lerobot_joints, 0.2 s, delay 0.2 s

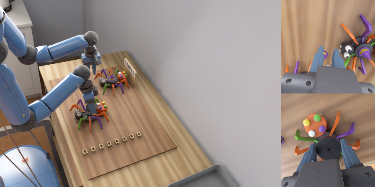R joints -24 2 106 -7 -99 35, 456 -77 93, 20 -4 -98, -22 -98 0, 58. L joints -8 17 91 0 -108 92, 534 156 112, 0 0 -100, 100 -9 0, 23. Torso joints 700. Camera 117 -1018 1119, 40 62 -67, 88 -45 12
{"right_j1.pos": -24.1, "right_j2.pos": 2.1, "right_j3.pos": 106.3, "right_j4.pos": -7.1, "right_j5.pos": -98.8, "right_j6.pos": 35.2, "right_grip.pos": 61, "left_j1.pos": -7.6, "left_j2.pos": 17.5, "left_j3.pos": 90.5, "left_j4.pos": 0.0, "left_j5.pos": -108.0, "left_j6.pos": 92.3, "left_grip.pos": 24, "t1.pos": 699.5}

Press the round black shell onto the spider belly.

{"right_j1.pos": -26.3, "right_j2.pos": 0.9, "right_j3.pos": 104.5, "right_j4.pos": -7.1, "right_j5.pos": -96.1, "right_j6.pos": 37.7, "right_grip.pos": 51, "left_j1.pos": -7.5, "left_j2.pos": 17.4, "left_j3.pos": 90.6, "left_j4.pos": 0.0, "left_j5.pos": -108.0, "left_j6.pos": 92.3, "left_grip.pos": 24, "t1.pos": 699.5}
